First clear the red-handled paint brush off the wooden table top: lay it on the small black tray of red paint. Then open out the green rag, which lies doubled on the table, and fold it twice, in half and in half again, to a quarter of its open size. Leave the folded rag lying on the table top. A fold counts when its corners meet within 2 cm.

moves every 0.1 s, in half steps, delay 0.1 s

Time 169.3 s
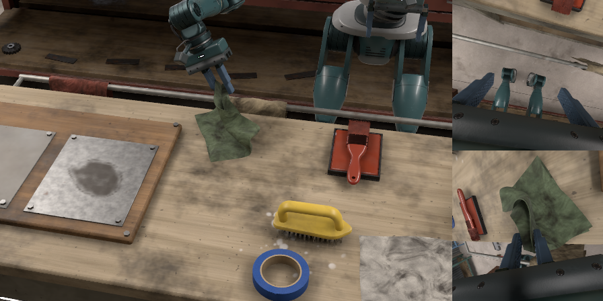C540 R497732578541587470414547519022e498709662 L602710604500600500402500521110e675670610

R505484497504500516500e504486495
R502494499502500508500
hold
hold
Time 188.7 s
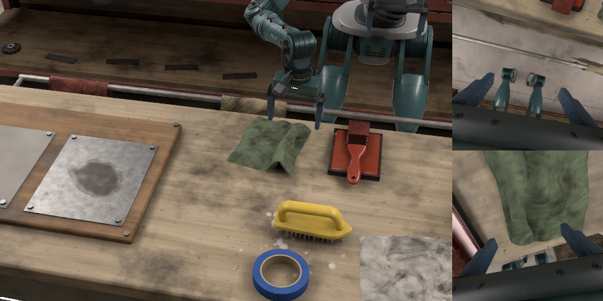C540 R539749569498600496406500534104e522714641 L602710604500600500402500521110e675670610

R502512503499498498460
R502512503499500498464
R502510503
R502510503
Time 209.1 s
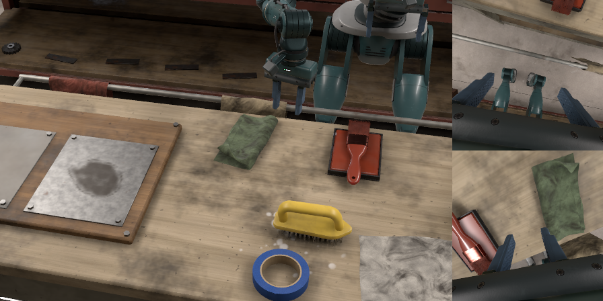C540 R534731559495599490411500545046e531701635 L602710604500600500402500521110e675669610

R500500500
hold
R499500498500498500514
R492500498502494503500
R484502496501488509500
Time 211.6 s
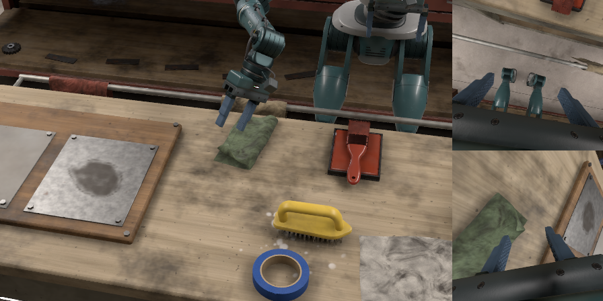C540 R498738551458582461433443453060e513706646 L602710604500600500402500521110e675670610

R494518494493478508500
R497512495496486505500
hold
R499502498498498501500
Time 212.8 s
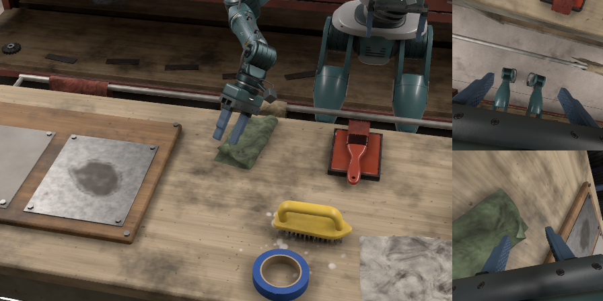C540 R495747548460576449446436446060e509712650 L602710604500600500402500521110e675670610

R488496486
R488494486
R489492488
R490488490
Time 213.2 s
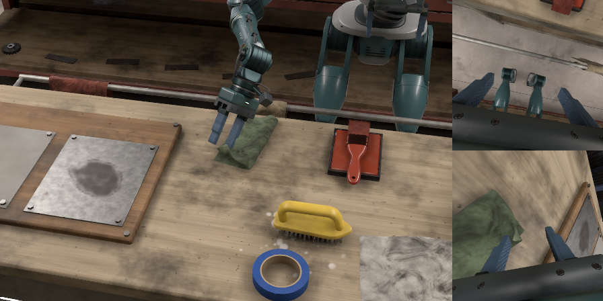C540 R493747546460576449445436446060e511711648 L602710604500600500402500521110e675670610

R490486490
R489486488
R487492485
R484496484
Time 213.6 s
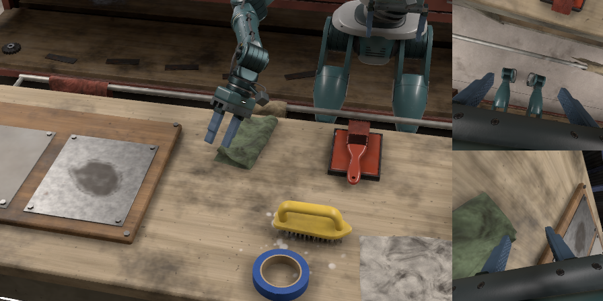C540 R491744543460576449445436446060e513709646 L602710604500600500402500521110e675670610

R484500484
R484500484
R490502490
hold
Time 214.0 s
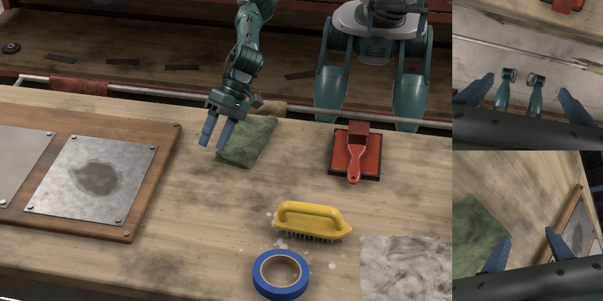C540 R487744540460576449445436446060e518707642 L602710604500600500402500521110e675670610

hold
hold
R497508499
R496514498
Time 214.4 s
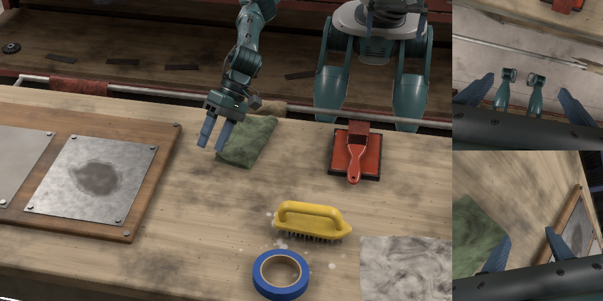C540 R487744539460576449446436446060e519707642 L602710604500600500402500521110e675670610

R499506498
R500486500
R499460503
R501444506
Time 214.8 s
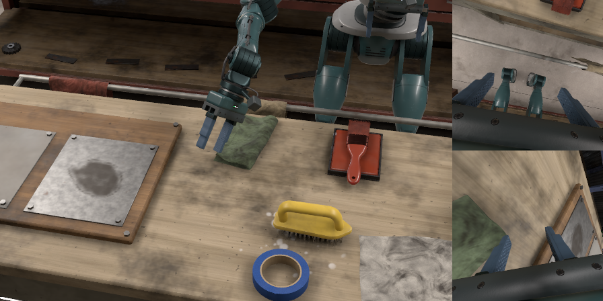C540 R486744539460576449445436446060e519707641 L602710604500600500402500521110e675670610

R503446517503502498500
R502458529505506493500
R502472540510512485500
R501482550513518479500
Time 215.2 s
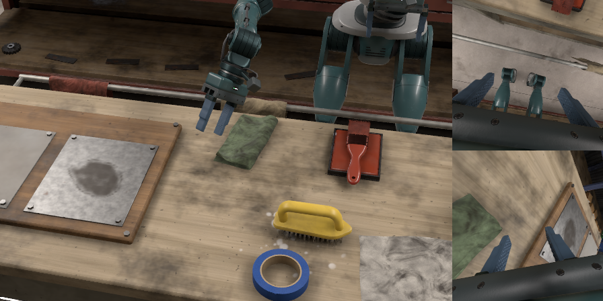C540 R487733544461579452442439446060e516703643 L602710604500600500402500521110e675670610

R501486557516520475500
R500486564516520475500e473484518
R502488568517520474500e474484519
R503488570517522474500
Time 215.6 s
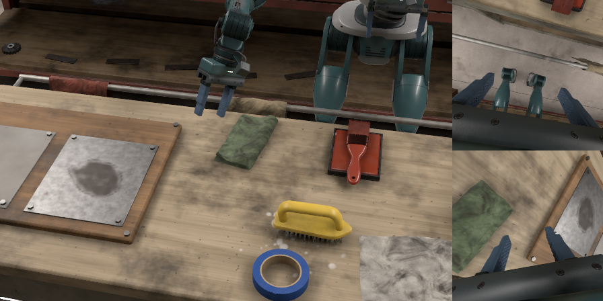C540 R487730556470589466425456450060e512700646 L602710604500600500402500521110e675670610

R503488570517522474500
R500488569517520474500
R500488569517520474500
R502488568517522474500
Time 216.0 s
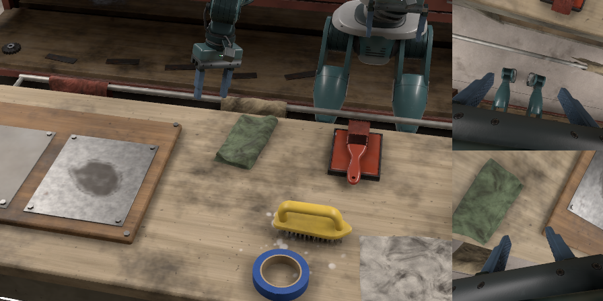C540 R487728571484597481412477458060e506699651 L602710604500600500402500521110e675670610

R503488565517520477500
R502490559515518478500
R501492546512514484500
R501496530507508489500
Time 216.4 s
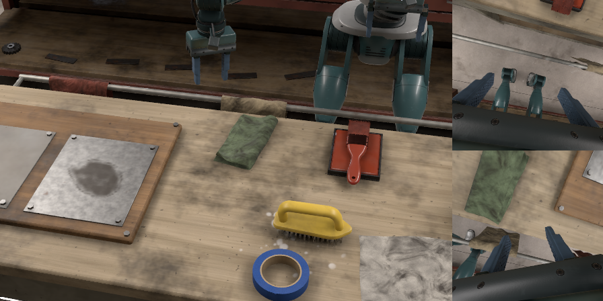C540 R488725583498600493405496470060e502698655 L602710604500600500402500521110e675670610

R501498513503504494500
R500500504
hold
hold
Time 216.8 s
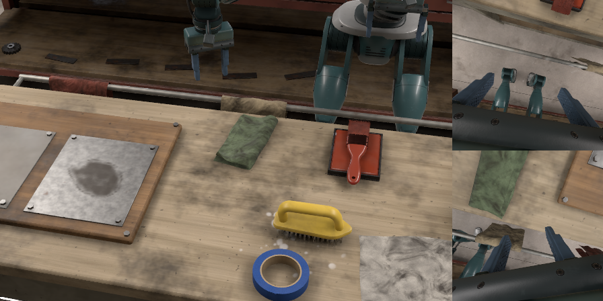C540 R488725586502600495404500472060e501699657 L602710604500600500402500521110e675670610

hold
hold
hold
hold
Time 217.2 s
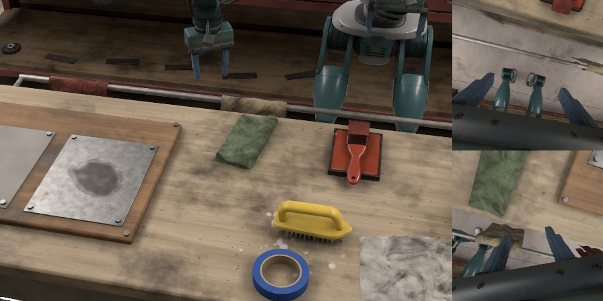C540 R488725586502600495404500472060e501699657 L602710604500600500402500521110e675670610

hold
hold
hold
hold
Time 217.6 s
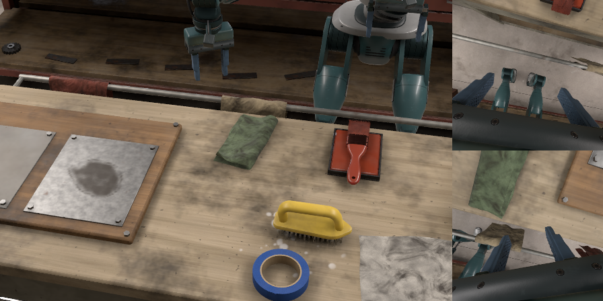C540 R488725586501600495404500472060e501699657 L602710604500600500402500521110e675670610

done
